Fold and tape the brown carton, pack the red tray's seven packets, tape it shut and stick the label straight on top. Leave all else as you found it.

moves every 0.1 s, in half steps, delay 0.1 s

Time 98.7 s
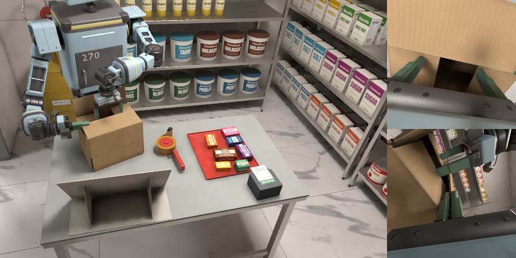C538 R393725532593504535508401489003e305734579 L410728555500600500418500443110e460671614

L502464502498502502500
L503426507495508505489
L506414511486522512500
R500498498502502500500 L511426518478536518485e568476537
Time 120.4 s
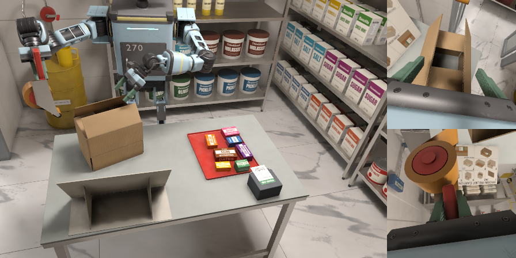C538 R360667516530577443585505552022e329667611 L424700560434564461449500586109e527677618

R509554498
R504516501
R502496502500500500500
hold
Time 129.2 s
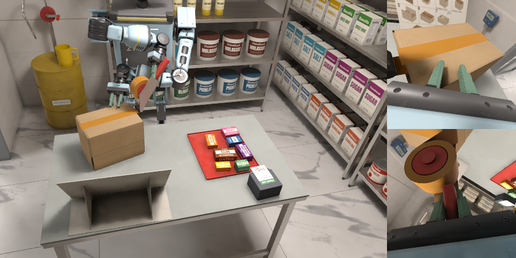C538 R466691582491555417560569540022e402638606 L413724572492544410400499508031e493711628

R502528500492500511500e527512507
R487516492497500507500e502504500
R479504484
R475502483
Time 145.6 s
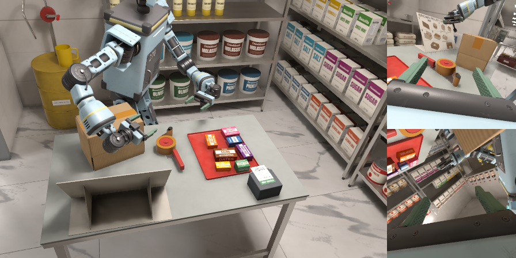C538 R459712528556509582420478556096e387659527 L514739604440500420420500560096e502729708

R481476492491506462500
R494492497
R500500500500500498500
R500500500500500500500
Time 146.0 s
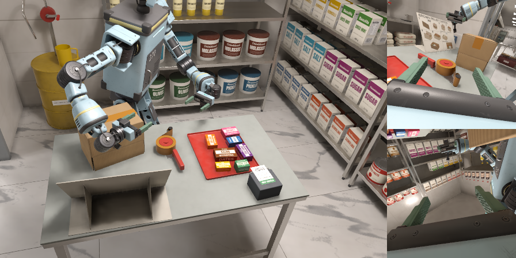C538 R456708526560500580420500560096e385659528 L514739603440500420420500560096e502729708

R500500500 B499500499
B493496490
B483490475
B471484459
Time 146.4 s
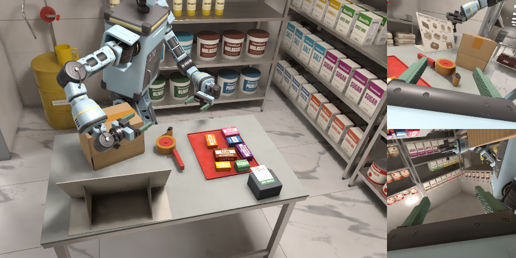C538 R452708526562500579421500562096e377659529 L512739602438500422422500562096e500729705

B461480445
B455477437
B453476434
B455478437
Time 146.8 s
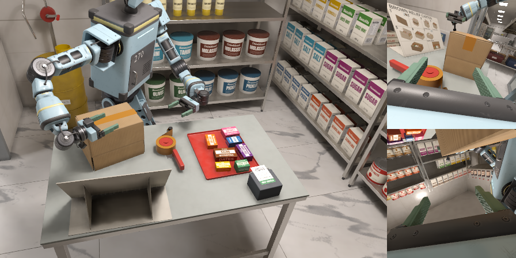C538 R408708521574500567433500574096e333659538 L480738586426500433433500574096e485729689

B461481445
B471485458
B483490474
hold
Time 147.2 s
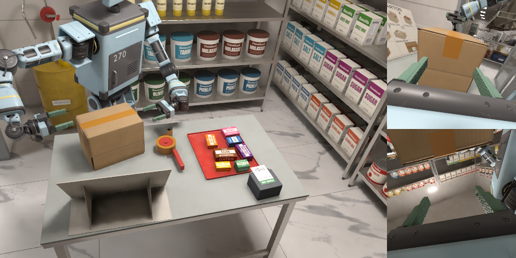C538 R369708524584500555445500584096e303659550 L450738577416500445445500584096e473729679

hold
hold
hold
hold
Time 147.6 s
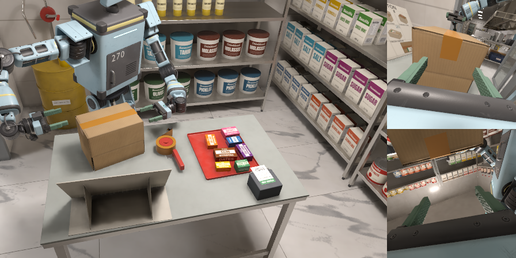C538 R370708524584500555445500584096e303659549 L451739576416500445445500584096e474729679

hold
hold
hold
hold
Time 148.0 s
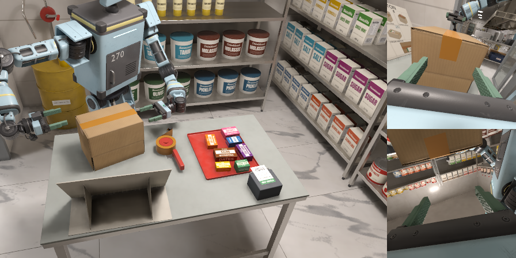C538 R369708524584500555445500584096e303659550 L450739576416500446446500584096e474729679

hold
R500544500
R500588498
R501606496
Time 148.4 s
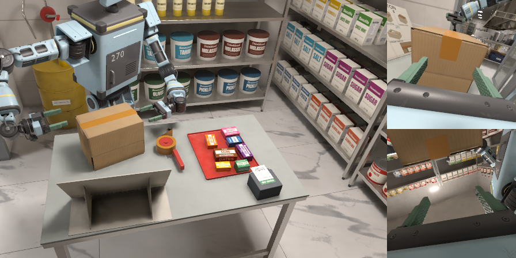C538 R368715524584500555445500584096e308662545 L450738577416500446446500584096e474729679

R500606498
R500604500
R500596502500502500500e572568465
R502562502
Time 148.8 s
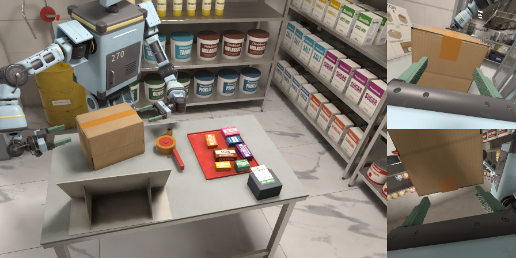C538 R368737523584500555445500584096e324674534 L450739576416500446446500584096e474729679

R499530504
hold
hold
hold
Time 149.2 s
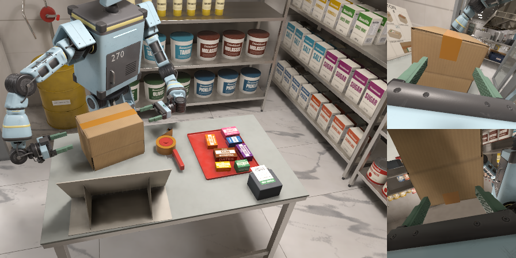C538 R368742524584500554446500584096e326677534 L450739576416500446446500584096e474729679

hold
R500500498
hold
R500500498
hold
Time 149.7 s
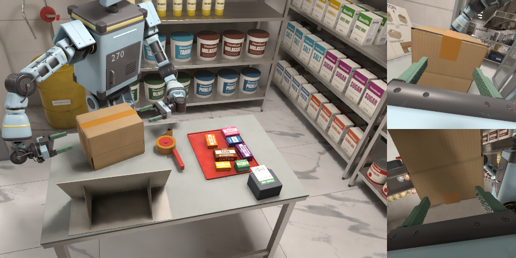C538 R368742523584500554446500584096e326677534 L450739576416500446446500584096e474729679

hold
hold
R517510509 L488514490
R532520516 L474530477
R537524519 L467536471500502500500
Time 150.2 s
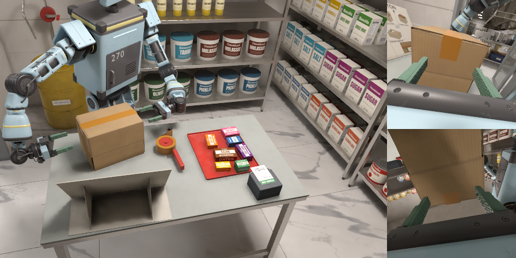C538 R371744525584500554446500584096e327678533 L448741575416500446446500584096e471729677

R535524519 L469536472
R535524519 L470534474
R535522519 L472532476
R528514515 L477520481
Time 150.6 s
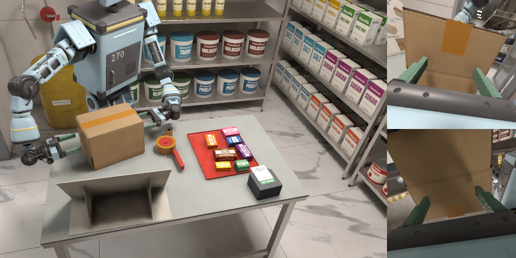C538 R378749529584500554446500584096e330680533 L441748569416500446446500584096e466727668

R518504512 L484508487
R509500506 L489502494
hold
hold
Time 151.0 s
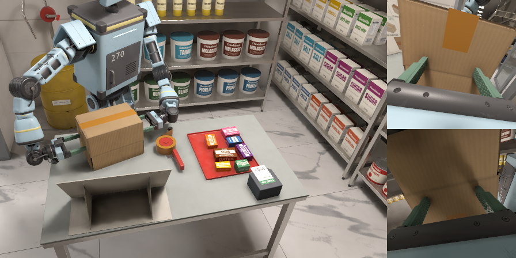C538 R381750530584500554446500584096e330680533 L440750567416500446446500584096e465726667

R511472504517502509500 L489476496517502509500
R511446506533500520500 L487450493533502520500
R511440506546500527500 L487442493547500529500
R511452506557500533500 L487452495557500535500e518498512
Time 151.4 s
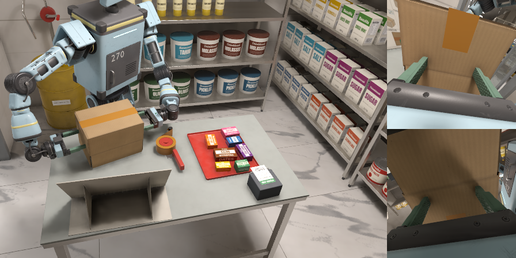C538 R381742530584501554448476582096e324673534 L440742567416500446448476582096e467727670

R511468506562500536500 L487468493560500540500e517496505
R513482507562500536500 L487482493560500540500e510496502
R511494506562500536500 L487494493562500538500
R511502506562498536500 L487502493562500538500
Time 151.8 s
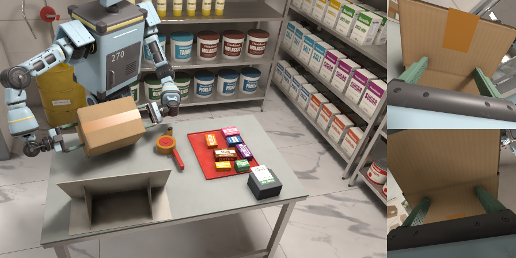C538 R381738530585501553463429560096e321670536 L439738567415500447463429560096e471726671

R511510508562498536500 L487512493562498538500
R513512508562498536500 L489514494562498538500
R513506508562498536500 L489510494560500536500
R511502508562498536500 L487506493562500536500
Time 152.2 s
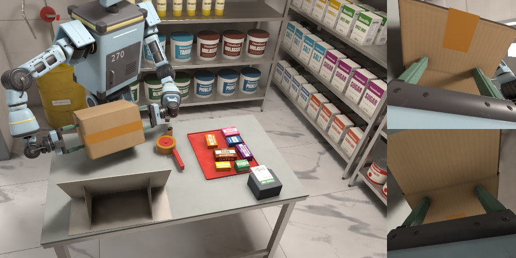C538 R381741530585501553488403521096e323672535 L440740567415499447488403521096e471725670

R511506508562498536500 L487508493562498536500e507494497
R513512507562498536500 L489516496562498536500e507494497
R513510507562498536500 L489514496562500536500e503494494
R511504506562500536500 L487508495562500538500e503496494
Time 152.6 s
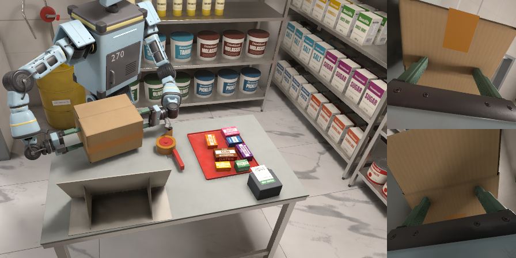C538 R381743530585501553517404476096e325674534 L439743567416499446516404476096e473724670

R511494506562500536500 L487498493562500536500e509494498
R511488508563498534500 L489490496562500536500e511492498
R511494508562500536500 L487498495560500536500e509494498
R511506506560500538500 L487508495562500536500e505494495
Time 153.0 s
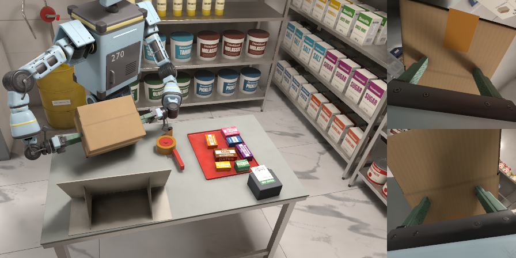C538 R381743530585502553540433438096e324673534 L440742567416500446540433438096e475723670

R511520506560502540500 L487520495563498534500e505496497
R511526504555504543500 L489526496566496529500
R511534504550504548500 L489534496567496523500
R511536506544504549500 L489536496564496518500
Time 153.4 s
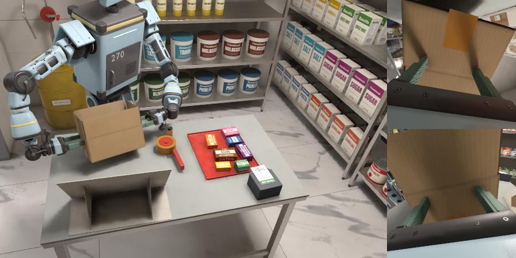C538 R381748530585508552553479418096e325675534 L440749567417508445552479417096e477721670

R509542506528502536500 L489540496545498508500
R507544503512500521500 L491540496524500502500
R498530498504500509500 L500524502510500500500
R485506491 L512504510
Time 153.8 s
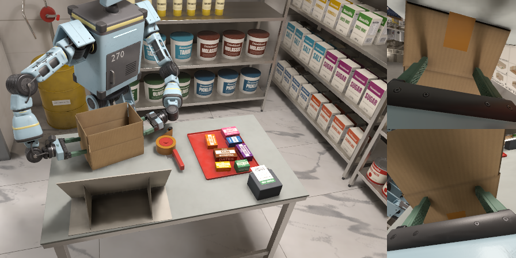C538 R380756530583517553554500416096e328677533 L440756567416517448553500415096e477720668

R469488480 L532488522
R460478474 L542478526
R473484483 L527484517
hold
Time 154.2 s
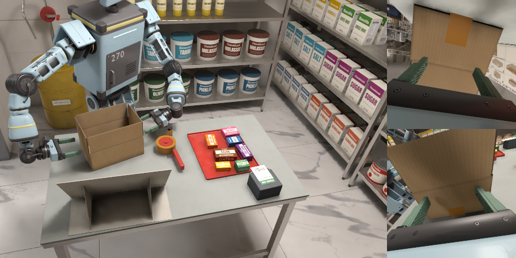C538 R374753526583517553554500416096e326676533 L446753572417518447553500415096e482719673

hold
hold
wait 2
R500500502
L502498502
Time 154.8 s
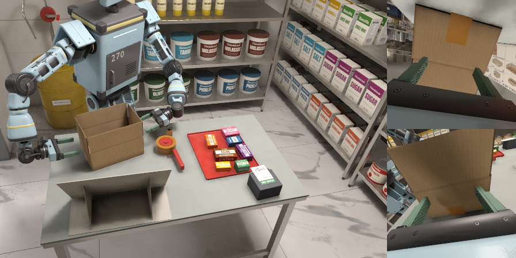C538 R374753525583517553554500416096e326676533 L446753572417517448553500415096e482719673

hold
hold
hold
R500460500 L528502544511496494500e543492551
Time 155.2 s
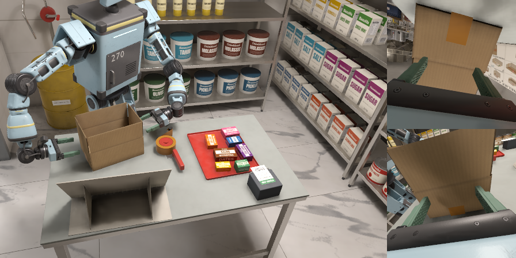C538 R374753526583517553554500416096e326676533 L446753572417517448553500415096e483719673

R500422500 L554504592523494488497e579482600
R500404502 L570504615525492486500e584468617
R500406502 L566504616527494487500
R498406498 L566502612527494487500
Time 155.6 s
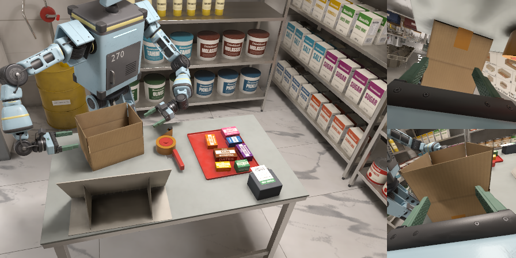C538 R374737526583517553553500415096e313664540 L457754591421532447558508419093e499713696

R496414497 L565502610527496487500
R498448500 L567504610527496487500
R500482502 L568502613527494487500
R502498500 L566502612527492487500e524440588
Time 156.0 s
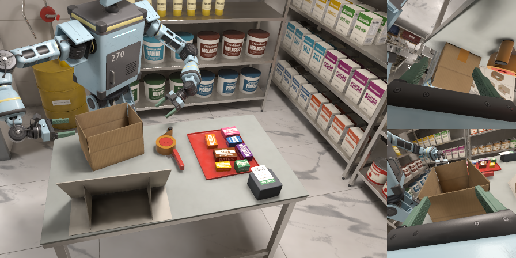C538 R374723526583517553553500415096e307659546 L472755615428551452563518424093e507703717

R500500498500500500500 L567502610525492484497e519438585
L568502613525492484500e509444583
L566502612525490484500e499448581
L568500613523488484500e491448580
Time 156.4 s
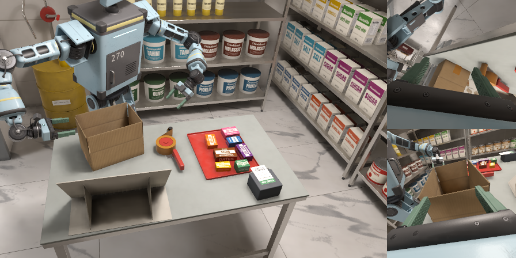C538 R374723526583517553553500415096e307659546 L486755639438567459570524433090e510690736

L568502613523488484500e486452575
L566504614523488484500e481456570
L566500612523490484500
L568500613523488484500
